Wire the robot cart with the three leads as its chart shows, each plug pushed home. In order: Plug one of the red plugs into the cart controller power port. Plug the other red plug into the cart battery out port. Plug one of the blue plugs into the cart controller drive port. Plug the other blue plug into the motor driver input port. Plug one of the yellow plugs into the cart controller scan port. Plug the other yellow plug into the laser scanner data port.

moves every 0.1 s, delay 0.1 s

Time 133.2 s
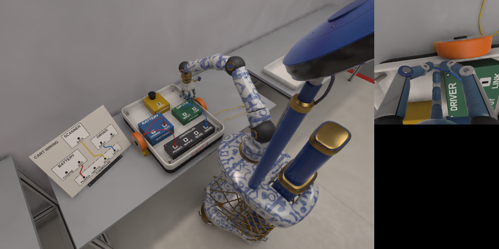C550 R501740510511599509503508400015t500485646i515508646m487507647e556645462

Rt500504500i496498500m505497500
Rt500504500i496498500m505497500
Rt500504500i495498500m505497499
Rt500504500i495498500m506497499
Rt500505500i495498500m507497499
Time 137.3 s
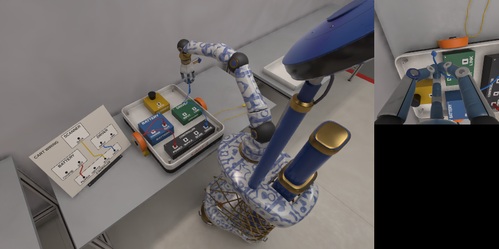C550 R500707512511599509503508400000t500496646i509504646m494504649e557637456

hold
hold
hold
hold
hold
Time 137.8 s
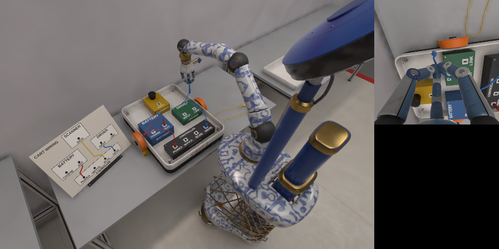C550 R500707512511599509503508400000t500496646i509504646m494504649e557637456

hold
hold
hold
hold
hold
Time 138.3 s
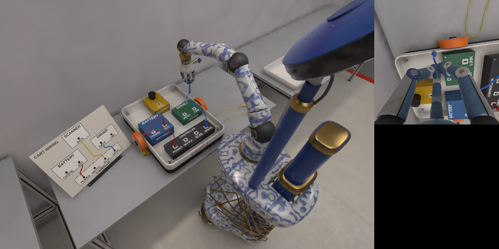C550 R500707512511599509503508400000t500496646i509504646m494504649e557637456

hold
R504500500502501500500
R508500501503503500500e509494498
R514500502505505500500
R520501504507507500500
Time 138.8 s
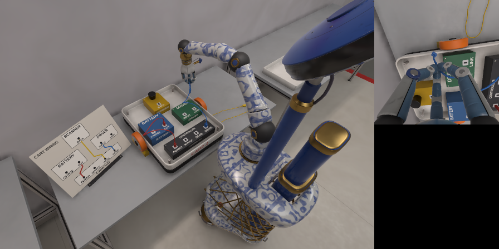C550 R501707512511599511501511401000t500496646i509504646m494504649e559635456

R527502505510510499500
R533503506512513499500
R537504506514514499500
R538505506514513499500
R537507506513513499500
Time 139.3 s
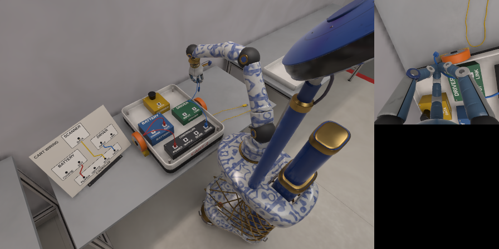C550 R516709515516595527482529406000t500496646i509504646m494504649e567625448

R534510506512512499500
R532514505511510499500
R529518504509509499500
R528522503508508499500
R528525503508507499500
